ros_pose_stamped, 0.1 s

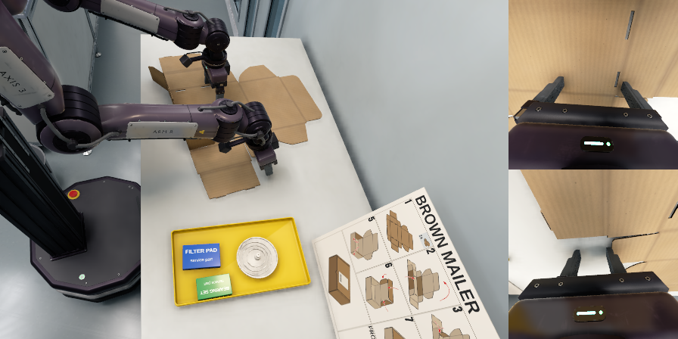R 558 -226 865, 32 -1 -95, 1 100 -1, 48. L 496 74 865, 2 0 -100, 0 100 0, 110. Base. Camera 242 -641 1589, 32 46 -83, 92 -35 16
right_pose: {position: {x: 0.5585, y: -0.2257, z: 0.8655}, orientation: {x: 0.002, y: 0.987, z: -0.006, w: 0.163}}
right_gripper: {position: 0.0482}
left_pose: {position: {x: 0.4956, y: 0.0745, z: 0.8648}, orientation: {x: -0.001, y: 1.000, z: 0.000, w: 0.008}}
left_gripper: {position: 0.1100}
base: {forward: 0.0000, left: 0.0000, turn_left: 0.000}

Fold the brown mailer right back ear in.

right_pose: {position: {x: 0.5537, y: -0.2190, z: 0.8729}, orientation: {x: 0.052, y: 0.985, z: -0.007, w: 0.163}}
right_gripper: {position: 0.0497}
left_pose: {position: {x: 0.4943, y: 0.0742, z: 0.8533}, orientation: {x: 0.000, y: 1.000, z: -0.001, w: 0.010}}
